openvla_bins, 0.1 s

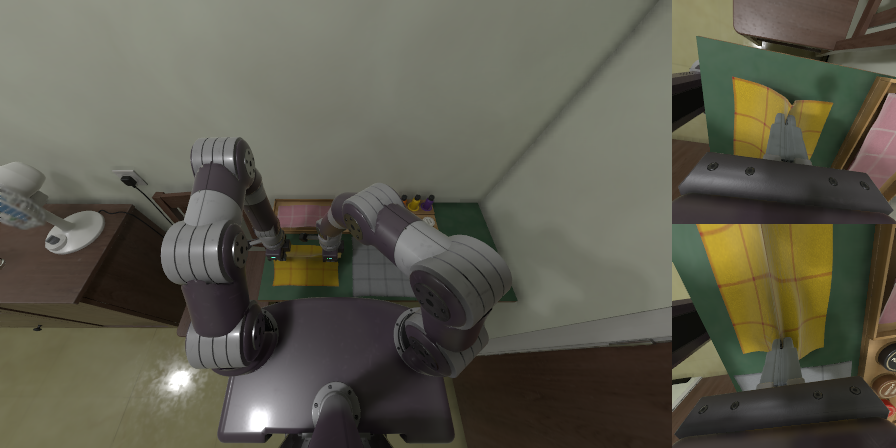R -20 126 845, -1 53 85, -1 -85 53, 2. L -200 123 847, 0 53 85, 1 -85 53, 2. Base. Head 0 58. Camera 850, 0 -53 -85

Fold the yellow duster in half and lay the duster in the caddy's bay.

128 124 122 128 128 128 8 128 124 121 128 128 128 8 128 128 128 128 128
